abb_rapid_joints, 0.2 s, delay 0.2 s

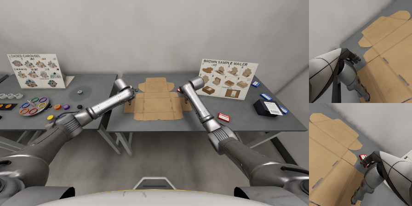R joints 34 16 -18 77 14 -73 22, 743 -237 69, -9 -1 -100, 100 3 -9, 104, tips 9 -10 133, 25 112 135, 7 113 135, -11 113 131. L joints 42 32 -51 83 26 -68 56, 728 185 68, -9 0 -100, -100 -3 9, 104, tips 9 10 133, 25 -112 135, 6 -113 135, -11 -113 131. Torso joints 827. Base. Head 0 50. Camera 133 0 721, 64 0 -77, 0 -100 0
T_ROB_R: MoveAbsJ [33.7,16.2,-17.8,76.6,14.3,-72.7,21.9], vmax, fine, tool0;
T_ROB_R: g_MoveTo 103.7;
T_ROB_R: Set_thumb [8.8,-10.0,133.1];
T_ROB_R: Set_index [24.9,112.3,134.9];
T_ROB_R: Set_middle [6.5,112.7,135.3];
T_ROB_R: Set_ring [-11.4,113.2,131.3];
T_ROB_L: MoveAbsJ [41.8,32.0,-51.3,83.4,26.1,-67.9,55.5], vmax, fine, tool0;
T_ROB_L: g_MoveTo 103.7;
T_ROB_L: Set_thumb [8.8,10.0,133.1];
T_ROB_L: Set_index [24.9,-112.4,134.9];
T_ROB_L: Set_middle [6.5,-112.6,135.3];
T_ROB_L: Set_ring [-11.4,-113.2,131.3];
Set_torso [826.9];
Set_base [0.0,0.0,0.0];
Set_head [0.0,49.9];

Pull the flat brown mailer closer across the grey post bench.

T_ROB_R: MoveAbsJ [33.0,15.1,-18.8,70.8,13.3,-66.3,21.7], vmax, fine, tool0;
T_ROB_R: Set_thumb [8.8,-9.9,133.1];
T_ROB_R: Set_index [24.9,112.2,134.9];
T_ROB_R: Set_middle [6.5,112.7,135.4];
T_ROB_R: Set_ring [-11.4,113.0,131.4];
T_ROB_L: MoveAbsJ [40.2,29.6,-52.3,77.7,23.7,-62.7,55.2], vmax, fine, tool0;
T_ROB_L: Set_ring [-11.4,-113.3,131.3];
Set_base [0.2,-0.1,0.0];
